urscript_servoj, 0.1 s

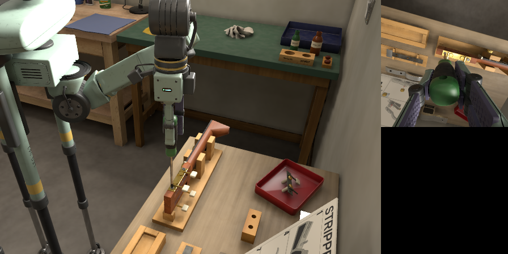R joints -9 117 61 87 62 115 92, 564 -301 268, 1 -4 -100, 7 100 -4, 31. Torso joints 618. Base. Camera 626 -892 689, -3 82 -57, 100 5 3
servoj([-0.1657, 2.0364, 1.0602, 1.5186, 1.0793, 2.0105, 1.6129])
rq_move(189)
set_torso([0.618])
set_base([0.000, 0.000, 0.0000])

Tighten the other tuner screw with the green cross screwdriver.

servoj([-0.1684, 2.0386, 1.0627, 1.5218, 1.0769, 2.0063, 1.5958])
rq_move(208)
set_base([0.000, 0.000, -0.0001])
